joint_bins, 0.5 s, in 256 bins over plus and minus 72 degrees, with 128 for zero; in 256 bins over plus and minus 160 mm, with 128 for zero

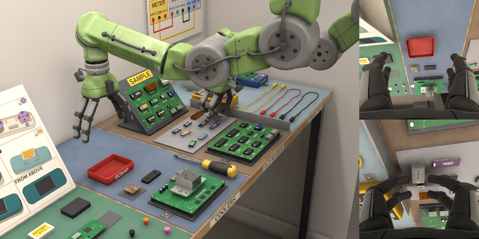R joints -10 -7 36 64 146 103 66, 512 -128 29, 14 0 -99, -3 100 0, 30, tips 18 -23 130, 18 23 131, -18 24 131, -18 -24 130. L joints 16 1 55 48 132 132 -155, 530 330 150, 0 0 -100, 0 -100 0, 126, tips 18 74 147, 18 -74 147, -18 -74 147, -18 74 147. Torso joints 828. Base. Camera -306 954 647, 61 -67 -43, -75 -66 -3

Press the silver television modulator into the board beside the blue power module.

128 129 127 127 129 126 129 35 128 131 128 128 122 128 128 122 128 128 134 128 128 128 128 128 128 128 128 255 128 128 128 128 128 128 128 128 128 128 128 128 128 128 128 128
